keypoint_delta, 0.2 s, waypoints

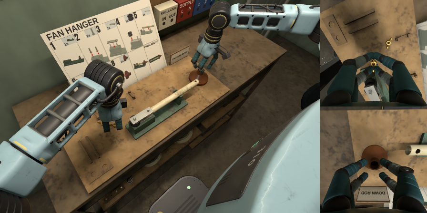R 206 529 550, 1 100 1, -78 1 -62, 25, tips 19 -21 131, 19 21 131, -19 21 131, -19 -21 131. L -133 532 270, -10 100 -3, -30 0 95, 0, tips 19 6 130, 19 -5 131, -19 -7 131, -19 7 130. Base. Camera 625, 4 84 54, 100 -5 0

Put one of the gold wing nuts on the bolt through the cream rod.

R500500500503500503496500497t500500500i500500500m500500500r500500500 L519480528497499480516499493t500490495i500517491m500517491r500483491 B500500500
